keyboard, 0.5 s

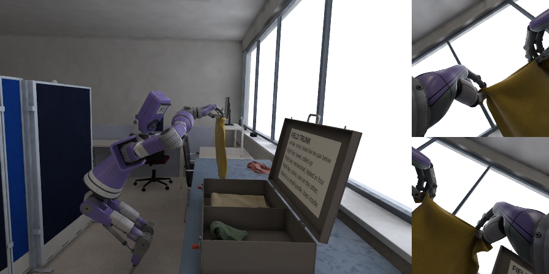R 99 82 1689, 82 53 23, 51 -85 14, 0, tips 18 46 122, 23 61 127, 3 57 125, -13 51 122. L 87 83 1869, 84 53 -12, -53 85 8, 0, tips 19 -47 122, 31 -58 126, 4 -56 125, -12 -51 122. Base. Camera 543, 0 12 99, 100 -3 0

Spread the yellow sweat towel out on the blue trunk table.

-
